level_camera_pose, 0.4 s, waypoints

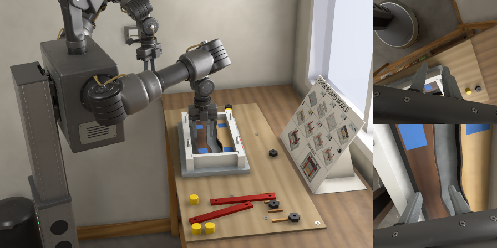R 32 947 1773, 0 100 0, 100 0 6, 52. L -176 768 1986, 0 100 0, 56 0 83, 29. Base. Camera 1904, -2 45 89, 100 4 0
R508737693500600500600500506052 L456692746500600500556500583029 B500500500

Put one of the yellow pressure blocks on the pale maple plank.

R515737692500600500600500506012
